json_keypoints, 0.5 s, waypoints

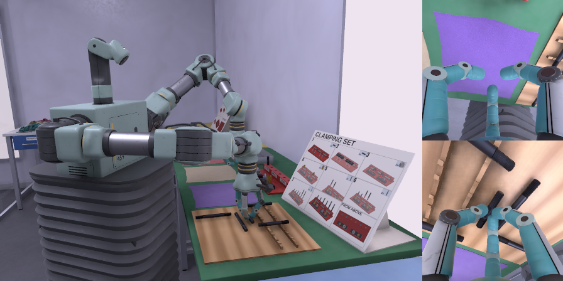R 477 111 28, 0 -1 -100, -85 -53 1, 5, tips 0 -17 146, 6 4 146, -6 4 146. L 379 349 124, -1 0 -100, 94 -34 -1, 26, tips 0 21 133, 18 -11 133, -18 -11 133. Base. Camera 707 -835 486, -34 92 -20, 94 34 -3
{"right": {"points": [477.1, 111.6, 148.0, 487.4, 117.3, 28.0, 466.5, 104.1, 28.1], "thumb": [0.0, -16.7, 146.4], "index": [6.1, 3.8, 146.0], "middle": [-6.1, 4.0, 145.8]}, "left": {"points": [379.8, 348.7, 243.7, 400.8, 341.4, 123.5, 357.4, 357.0, 123.8], "thumb": [0.0, 20.8, 132.7], "index": [18.4, -10.6, 132.6], "middle": [-18.3, -10.6, 132.7]}, "base": [0.0, 0.0, 0.000]}

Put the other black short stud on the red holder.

{"right": {"points": [471.0, 101.7, 162.2, 479.3, 106.1, 42.2, 462.4, 95.4, 42.3], "thumb": [0.0, -11.4, 144.3], "index": [0.4, 0.4, 142.7], "middle": [-0.5, 0.5, 142.5]}, "left": {"points": [379.7, 348.7, 243.6, 400.7, 341.5, 123.5, 357.3, 357.0, 123.8], "index": [18.4, -10.7, 132.5], "middle": [-18.8, -10.5, 132.8]}, "base": [-0.1, -0.1, 0.000]}
